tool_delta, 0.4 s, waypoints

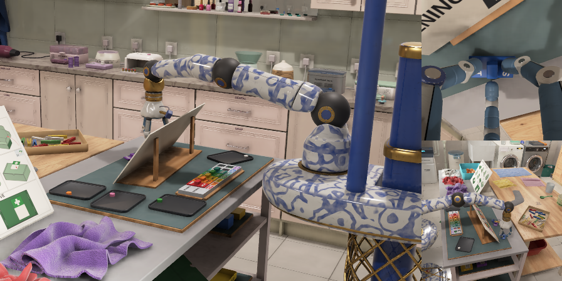R -181 575 2067, 0 100 0, -98 0 -19, 27, tips 0 -22 147, 19 11 146, -18 11 146. Base. Camera 608, 1 26 96, 100 -4 0

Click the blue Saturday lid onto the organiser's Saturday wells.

R500500500500500500487t500508500i495497500m505496500 B500500500
